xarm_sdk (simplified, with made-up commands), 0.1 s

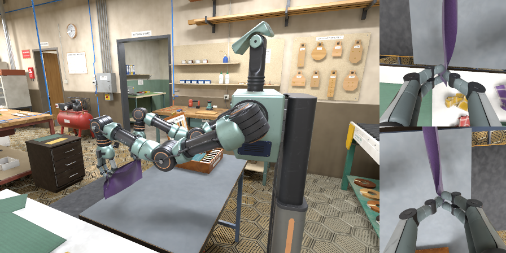R 635 -53 1028, 7 14 -99, 98 -19 4, 0, tips 0 -8 144, 12 5 145, -12 5 145. L 666 150 1024, 3 -7 -100, -98 17 -4, 0, tips 0 7 144, 12 -5 145, -12 -5 146. Base. Camera 79 882 1458, 26 -93 -24, -96 -27 0
right.set_servo_cartesian([635.4, -52.8, 1027.5, 177.6, -8.8, 79.2])
right.set_gripper_position(0)
right.move_thumb(0.0, -8.3, 143.5)
right.move_index(11.5, 5.3, 145.0)
right.move_middle(-11.5, 5.0, 145.0)
left.set_servo_cartesian([665.8, 150.0, 1024.0, -177.5, -3.9, -100.0])
left.set_gripper_position(0)
left.move_thumb(0.0, 7.5, 143.5)
left.move_index(11.5, -4.9, 145.2)
left.move_middle(-11.5, -4.8, 145.7)
base.move(0.0, 0.0, 0.0)

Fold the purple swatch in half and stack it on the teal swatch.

right.set_servo_cartesian([638.4, -62.4, 1028.1, 175.5, -8.9, 81.7])
right.move_thumb(0.0, 0.1, 139.6)
right.move_index(11.5, -1.1, 142.1)
right.move_middle(-11.5, -1.7, 142.0)
left.set_servo_cartesian([662.5, 141.0, 1023.2, -175.7, -4.5, -98.2])
left.move_thumb(0.0, 0.0, 140.0)
left.move_index(11.5, 1.5, 142.2)
left.move_middle(-11.5, 3.2, 142.2)
base.move(-0.1, 0.0, 0.0)
